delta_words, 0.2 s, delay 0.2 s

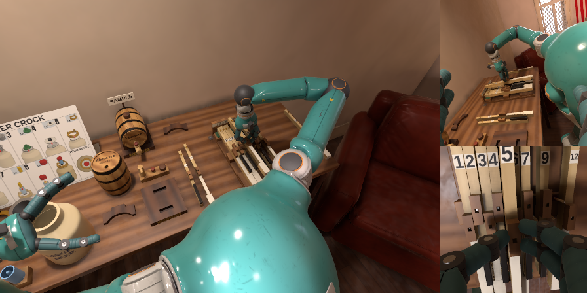R 108 770 711, 12 99 5, 91 -13 40, 8, tips 0 -12 145, 12 13 146, -12 13 146. L -306 500 260, 81 7 58, 52 35 -78, 126, tips 0 75 145, 12 -74 147, -12 -74 147. Base. Camera 893, 0 75 66, 100 0 0

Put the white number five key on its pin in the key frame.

R left 1 down 8 tipaway 2 cw 1 close 8t500512495i500490496m500491497 L right 0 B500500500
